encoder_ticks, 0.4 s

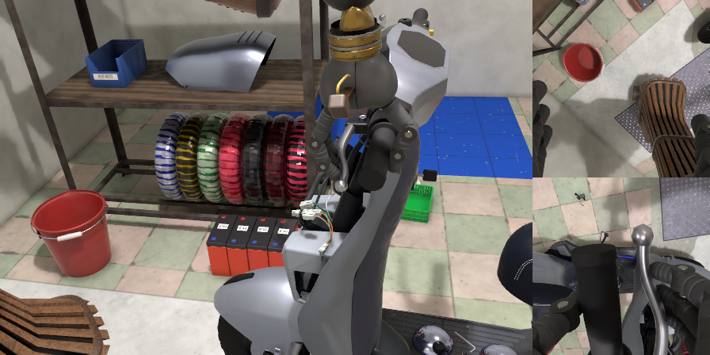R joints -61 129 33 -23 72 9, 545 -757 1016, 5 -7 -100, -64 77 -9, 58, tips 0 -39 144, 23 33 146, 0 37 147, -23 41 147. L joints -2 148 116 -36 66 -75, 435 372 1163, 0 0 -100, 0 -100 0, 126, tips 0 76 145, 23 -74 147, 0 -74 147, -23 -74 147. Torso joints 697. Camera 154 -1190 1363, 41 74 -53, 84 -53 -8
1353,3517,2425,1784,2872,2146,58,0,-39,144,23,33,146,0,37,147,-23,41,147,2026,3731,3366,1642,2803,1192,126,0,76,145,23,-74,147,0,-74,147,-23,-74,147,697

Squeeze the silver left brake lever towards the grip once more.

1402,3508,2483,1741,2856,2182,72,0,-48,144,23,46,147,0,46,147,-23,50,147,2024,3729,3366,1640,2802,1194,126,0,76,145,23,-74,147,0,-74,147,-23,-74,147,697
